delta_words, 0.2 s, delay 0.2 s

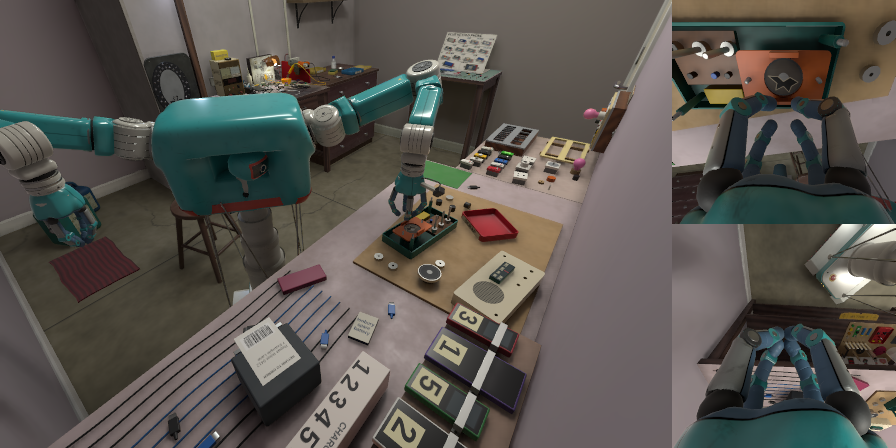R -561 421 521, 1 100 0, 99 -1 16, 5, tips 0 -9 124, 9 0 124, 0 9 123, -9 0 123. L 185 507 719, -1 100 -1, -9 -1 -100, 27, tips 0 20 123, 20 0 123, 0 -20 123, -20 0 123. Base. Camera 598, -1 60 80, 100 2 0

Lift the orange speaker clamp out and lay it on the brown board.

R right 0 close 1t500500500i500500500m500500499r500500500 L down 25 tipaway 0 close 16t500495499i494500499m500507499r508500498 B500500500
